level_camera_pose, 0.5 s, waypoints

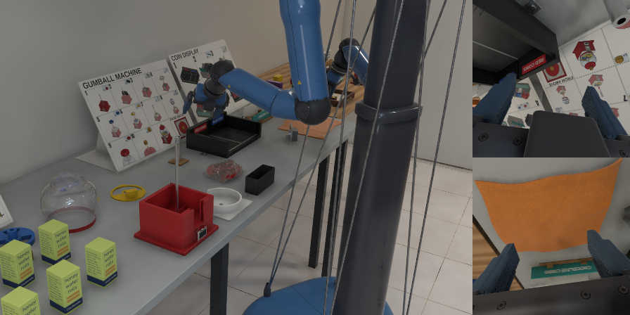R 363 611 2043, -31 94 15, -43 0 -90, 94. L -97 575 1732, -32 75 58, -95 -24 -22, 94. Base. Camera 1508, 1 39 92, 100 -4 0
R591653761469594515457500410094 L476644683468575558405476478094 B500500500

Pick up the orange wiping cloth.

R582677766469594515457501410094
